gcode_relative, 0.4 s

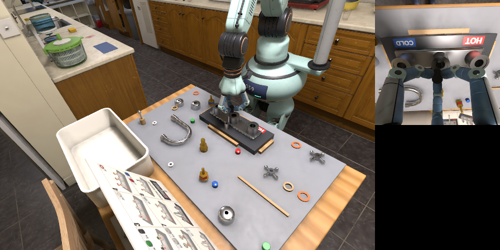R 406 123 970, 3 3 -100, 52 85 4, 15, tips 0 -16 132, 14 8 132, -12 7 132. Base. Camera 893 545 1472, -41 -63 -66, -77 62 -12

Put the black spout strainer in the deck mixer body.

G91 G1 X-9.9 Y6.1 Z-3.5 A0.2 B0.0 C1.6 S0.0
M100 (middle) -0.6 -1.0 0.6
